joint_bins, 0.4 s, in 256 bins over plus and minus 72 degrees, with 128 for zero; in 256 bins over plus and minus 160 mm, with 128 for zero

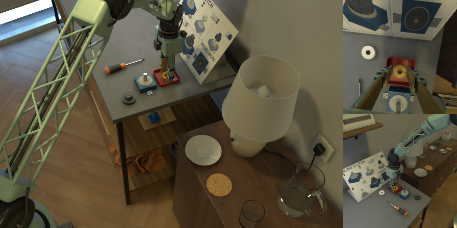R joints -38 55 79 0 46 -141, 756 574 29, 0 0 -100, 0 -100 0, 53. Torso joints 147. Camera 251 -539 1266, 27 56 -78, 92 -39 4

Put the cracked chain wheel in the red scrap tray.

127 127 120 128 137 129 95 128
